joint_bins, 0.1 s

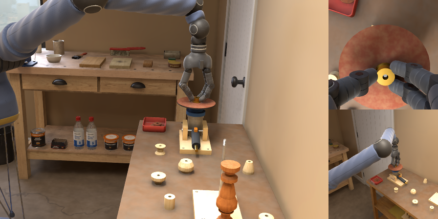R joints 7 119 -18 89 -80 28 124, 486 -890 1051, 1 -1 -100, 77 -63 1, 16, tips 0 -19 176, 15 19 178, -15 19 178. Torso joints 578. Base. Camera -795 -1697 1504, 76 57 -32, 61 -79 4

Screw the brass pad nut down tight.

127 131 125 129 133 132 162 2 128 128 128 128 128 128 128 128 128 127 128 128 128
